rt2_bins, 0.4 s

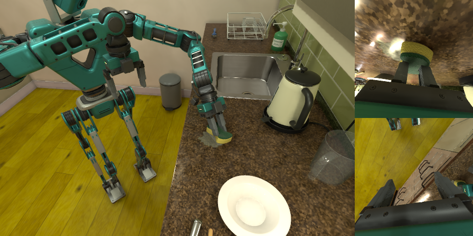R 406 46 1082, 0 0 -100, 0 100 0, 94. L 614 285 889, 58 -6 -81, 9 100 -1, 27. Camera 960 -137 1441, -62 41 -67, 59 81 -5

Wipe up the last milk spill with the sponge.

0 128 128 128 128 128 128 0 124 81 128 128 128 128 189
